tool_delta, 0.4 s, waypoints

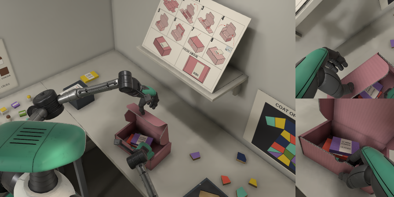R -45 1146 868, -29 92 25, 55 -6 84, 0, tips 16 41 124, 21 53 126, 6 51 125, -11 49 121, -28 49 109. L 6 942 957, -1 100 -2, -73 -2 -69, 39, tips 15 -20 124, 21 -75 125, 4 -74 126, -12 -75 121, -28 -76 109. Base. Camera 1972, 0 68 74, 100 0 0

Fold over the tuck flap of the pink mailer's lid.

R500500499500500501500t502538477i498474486m499491495r501493496l500501500 L502517527493501500501t500500500i500500500m500500500r500501500l500500500 B500500500
